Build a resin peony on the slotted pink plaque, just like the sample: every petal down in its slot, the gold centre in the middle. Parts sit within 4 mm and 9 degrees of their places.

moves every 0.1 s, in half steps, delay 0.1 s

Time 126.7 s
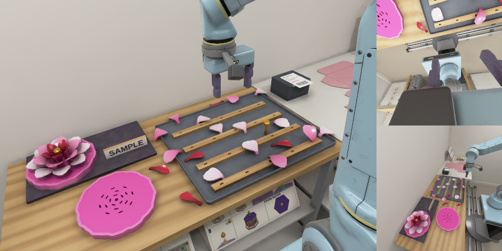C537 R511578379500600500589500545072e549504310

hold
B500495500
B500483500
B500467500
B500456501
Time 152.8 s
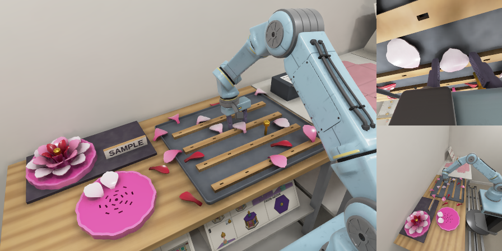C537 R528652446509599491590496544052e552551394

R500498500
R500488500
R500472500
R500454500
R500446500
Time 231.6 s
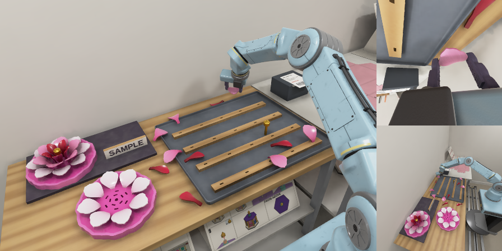C537 R542641495506593537407491537048e571567406

R472470458489496497500
R459474437483492496500
R447480421482492495500
R443484414483494496500
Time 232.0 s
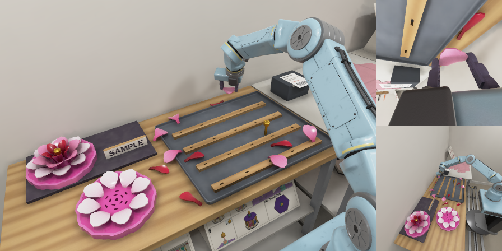C537 R533634482508596528406498533048e568558401

R436488409485494498500e481460476
R436490406486496497500e481464476
R438494408486496497500
R436494406487496498500
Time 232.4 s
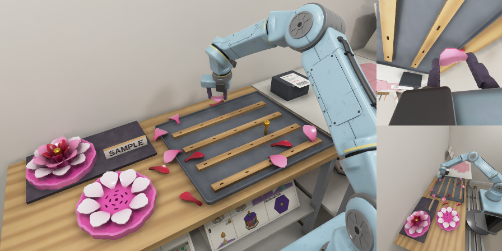C537 R521632464509598520404503529048e565552397

R436494409489496499500
R435494408490494498500
R436496409490496498500
R439498409490496498500
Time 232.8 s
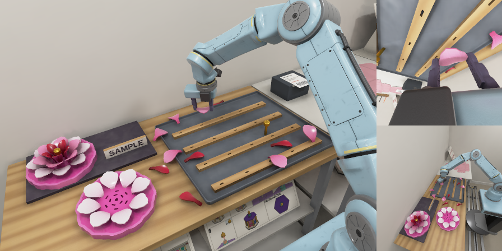C537 R505631442509599511403506525048e556544390

R438498408490496498500
R435498408489496499500
R436498409489496499500
R438498408490496498500
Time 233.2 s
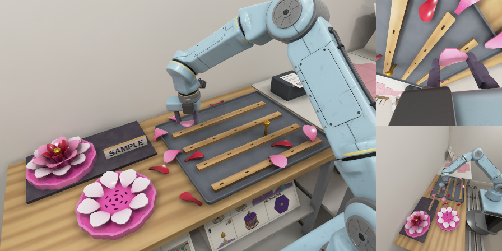C537 R493631425510599505403509522048e550541386

R436498409490496498500e464500484
R436500409490496498500
R439502412490496498500
R438502408490496501500
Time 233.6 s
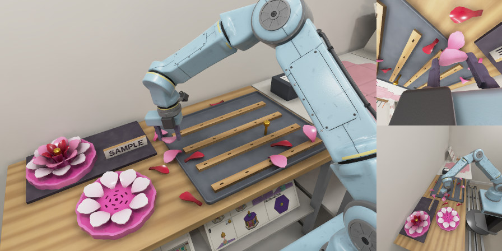C537 R479631405511599498402512518048e542541382

R438502408490496501500
R436502409489496499500
R436504409487496498500
R439506409486494499500
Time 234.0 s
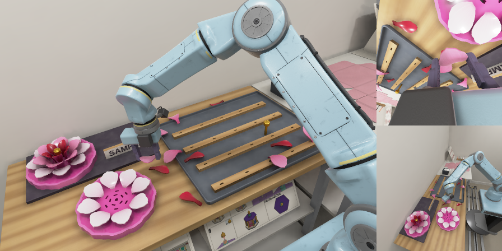C537 R465631385512599491402513514048e532542377

R438508408487494501500
R439510412486494499500
R447516421483494499500e454538494
R455520433482494501500e460542501
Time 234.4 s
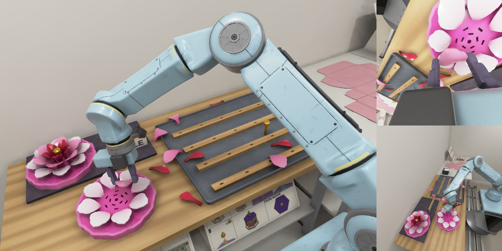C537 R452633365513597481401515508048e520547373

R467522452487496501500e469534499
R479524468e476526497
R491520484499498501500e487516501
R496512496
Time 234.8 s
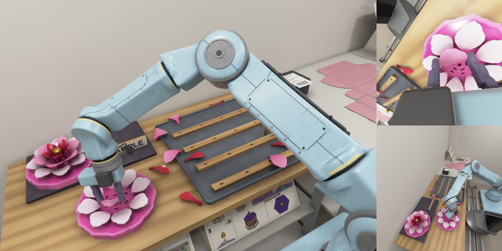C537 R446638356514596474401515504048e513555373

R499506499
R500502500
hold
hold
hold
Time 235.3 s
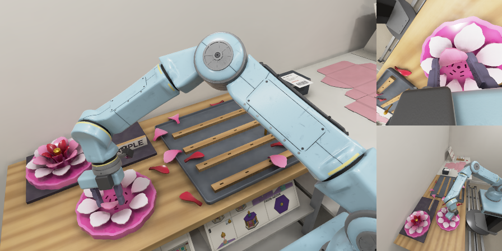C537 R445639355513596474401515504048e512556373

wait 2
R503502500499500499500
R503504500497500497500
R503506500
R500508500
R500510500
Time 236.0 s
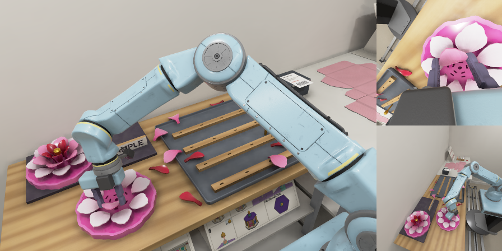C537 R446640355515595473401516504048e512557373

R500512500
R500514500
R500514500
R500510500
